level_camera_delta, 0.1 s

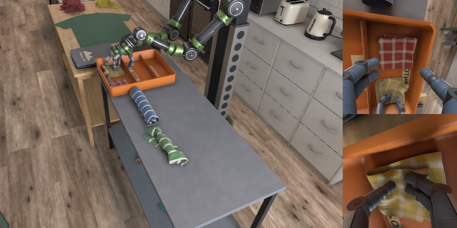R -367 1055 1695, -32 94 -10, 90 34 28, 14, tips 0 -16 146, 12 16 147, -12 15 147. L -258 932 1510, -22 97 -10, -88 -24 -42, 71, tips 0 45 146, 12 -44 147, -12 -44 147. Base. Camera 1083, 4 65 76, 100 -5 0

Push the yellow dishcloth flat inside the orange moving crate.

R502493500500501500501t500500500i500501500m500501500 L500500500500500500501t500500500i500500500m500500500 B500500500
